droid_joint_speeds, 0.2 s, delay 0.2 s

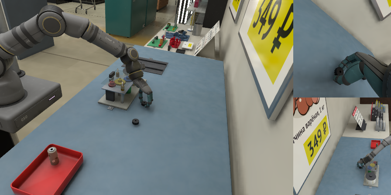R joints -29 50 7 74 -52 51 95, 574 234 17, 0 0 -100, 87 -50 0, 27, tips 13 20 105, 18 60 105, 3 60 105. Torso joints 532. Base. Camera 759 -486 528, -20 81 -55, 95 29 9

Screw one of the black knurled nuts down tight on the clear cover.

[0.00, 0.00, 0.00, 0.00, 0.00, 0.00, 0.00, 0.90, 0.000, 0.004, -0.006, 0.000, 0.005, -0.004, 0.000, 0.005, -0.002, 0.000, 0.000, 0.000, 0.00]
